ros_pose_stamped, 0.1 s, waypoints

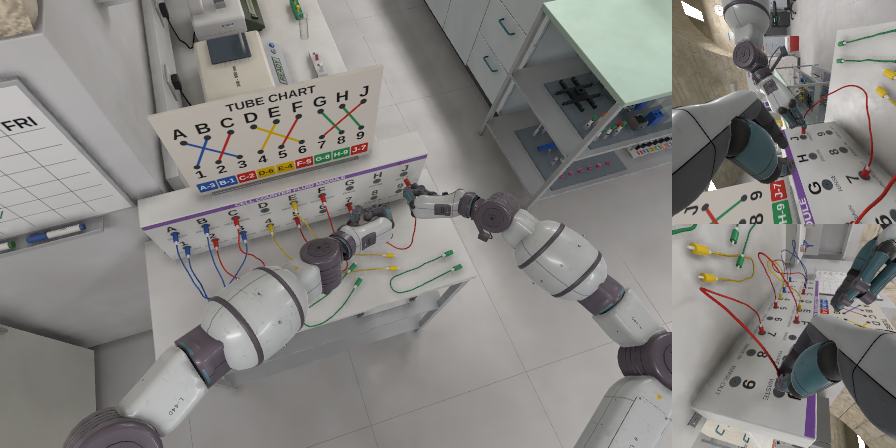R 917 -325 1047, 87 4 -50, -1 100 5, 0, tips 21 47 154, 25 67 156, 9 55 81. L 849 -164 1131, 84 -21 -51, 21 98 -6, 8, tips 21 -38 153, 23 -78 155, 8 -54 93. Base. Camera 427 47 2002, 42 -13 -90, -29 -96 0
right_pose: {position: {x: 0.9171, y: -0.3250, z: 1.0465}, orientation: {x: 0.006, y: 0.865, z: 0.026, w: 0.500}}
right_gripper: {position: 0.0000}
right_thumb: {thumb_x: 0.0207, thumb_y: 0.0472, thumb_z: 0.1543}
right_index: {index_x: 0.0253, index_y: 0.0666, index_z: 0.1557}
right_middle: {middle_x: 0.0087, middle_y: 0.0549, middle_z: 0.0808}
left_pose: {position: {x: 0.8493, y: -0.1635, z: 1.1315}, orientation: {x: 0.075, y: 0.864, z: -0.078, w: 0.491}}
left_gripper: {position: 0.0076}
left_thumb: {thumb_x: 0.0214, thumb_y: -0.0381, thumb_z: 0.1534}
left_index: {index_x: 0.0233, index_y: -0.0782, index_z: 0.1550}
left_middle: {middle_x: 0.0083, middle_y: -0.0540, middle_z: 0.0930}
base: {forward: 0.0000, left: 0.0000, turn_left: 0.000}

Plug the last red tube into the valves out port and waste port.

right_pose: {position: {x: 0.9271, y: -0.3270, z: 1.0465}, orientation: {x: 0.007, y: 0.865, z: 0.026, w: 0.500}}
right_gripper: {position: 0.0010}
right_thumb: {thumb_x: 0.0224, thumb_y: 0.0562, thumb_z: 0.1519}
right_index: {index_x: 0.0267, index_y: 0.0563, index_z: 0.1525}
right_middle: {middle_x: 0.0087, middle_y: 0.0549, middle_z: 0.0809}
left_pose: {position: {x: 0.8491, y: -0.1634, z: 1.1316}, orientation: {x: 0.075, y: 0.864, z: -0.078, w: 0.491}}
left_gripper: {position: 0.0078}
left_thumb: {thumb_x: 0.0218, thumb_y: -0.0372, thumb_z: 0.1537}
left_index: {index_x: 0.0229, index_y: -0.0785, index_z: 0.1551}
left_middle: {middle_x: 0.0083, middle_y: -0.0540, middle_z: 0.0931}
base: {forward: -0.0001, left: 0.0000, turn_left: 0.000}
